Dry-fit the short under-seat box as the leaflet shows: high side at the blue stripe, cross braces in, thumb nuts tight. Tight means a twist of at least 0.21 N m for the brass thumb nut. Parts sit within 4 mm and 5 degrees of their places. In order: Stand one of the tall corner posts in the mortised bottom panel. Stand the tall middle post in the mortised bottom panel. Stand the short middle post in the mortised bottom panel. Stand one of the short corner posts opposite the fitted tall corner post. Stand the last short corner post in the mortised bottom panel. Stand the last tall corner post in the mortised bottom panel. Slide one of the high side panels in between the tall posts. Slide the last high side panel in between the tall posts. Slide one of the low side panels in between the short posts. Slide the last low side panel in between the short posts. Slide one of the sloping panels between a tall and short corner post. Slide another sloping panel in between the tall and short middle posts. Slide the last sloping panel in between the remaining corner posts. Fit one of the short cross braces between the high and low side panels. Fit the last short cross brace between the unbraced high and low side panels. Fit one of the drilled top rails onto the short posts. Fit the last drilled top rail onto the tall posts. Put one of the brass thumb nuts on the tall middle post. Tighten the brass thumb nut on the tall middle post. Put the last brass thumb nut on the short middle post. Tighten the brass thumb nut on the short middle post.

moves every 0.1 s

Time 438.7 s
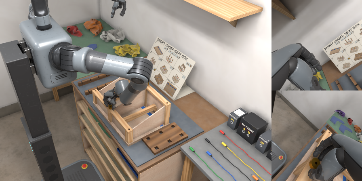C539 R463763544500600500436500577031t517523624i526570625m506570625r487540566e504651472 L477671664501600500416501445054t517513622i524442626m506443624r488467568e368613648

Rt500505500i499494500m500494500
Rt500505500i499494500m500494500
R500500500t500500499i499494500m500494500
Ri500499500m500494500
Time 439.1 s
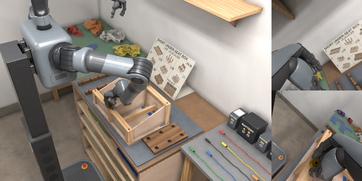C539 R463763544500600500436500577022t517526624i525565625m506564625r487540566e504651472 L477671664501600500416501445054t517513622i524442626m506443624r488467568e368613648

Rt501508498i500495498m500497498
Rt502523494i499490496m500493496r500500498
Rt503533489i499485495m500488494r500500497
R500500500500508500500t503526492i499487496m500490496
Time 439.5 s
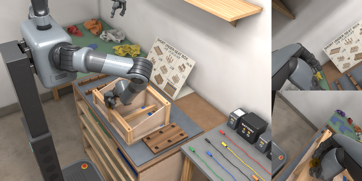C539 R463763544500600500436500577019t516528623i525564625m506562624r487540565e504651472 L477671664501600500416501445054t517513622i524442626m506443624r488467568e368613648

R500500500500521500500r500500497
R501500500500530500500r500500497
R500500500500534500500t504526491i499486496m500489495e493510481
R500500499500535499500t505529489i499485495m500487494r500500497
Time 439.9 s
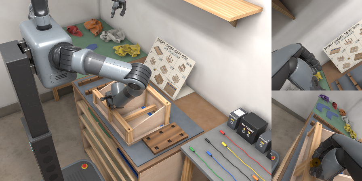C539 R463763544499600499470501596019t516528623i525563625m506563625r487540561e502654465 L477671664501600500416501445054t517513622i524442626m506443624r488467568e368613648

R501500500500534499500t505532488i499483494m500485493
R501501500500534500500t505533486i499482493r500501497e494517490
R501501499500536500500
R501501499500537499500r500501498
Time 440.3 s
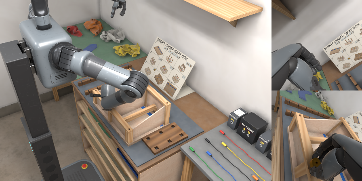C539 R464763544498600499522501597018t515529623i525563625m506563625r487541558e499661461 L477671664501600500416501445054t517513622i524442626m506443624r488467568e368613648

R501501499500536499500e495528504
R501501498500528499500t508532487m500484492r500501499
R501501498500514499500
hold
